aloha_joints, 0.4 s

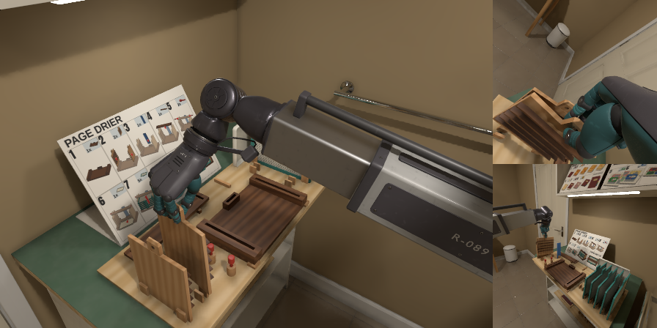R joints -13 102 137 33 -84 -77, 660 244 237, 17 -1 -99, 2 100 0, 3, tips 15 37 122, 24 55 121, 6 55 123, -8 28 68, -17 30 59. Torso joints 661. Base. Camera 240 524 695, 54 -61 -57, -74 -67 2
[-0.221, 1.777, 0.137, 0.584, -1.462, -1.352, 0.03, 0.015, 0.037, 0.122, 0.024, 0.055, 0.121, 0.006, 0.055, 0.123, -0.008, 0.028, 0.068, -0.017, 0.030, 0.059, 0.661, 0.000, 0.000, 0.000]

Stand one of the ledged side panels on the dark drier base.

[-0.237, 1.863, 0.110, 0.293, -1.378, -0.856, 0.00, 0.017, 0.054, 0.114, 0.022, 0.047, 0.118, 0.005, 0.046, 0.119, -0.008, 0.028, 0.064, -0.016, 0.030, 0.058, 0.661, 0.000, 0.000, 0.000]
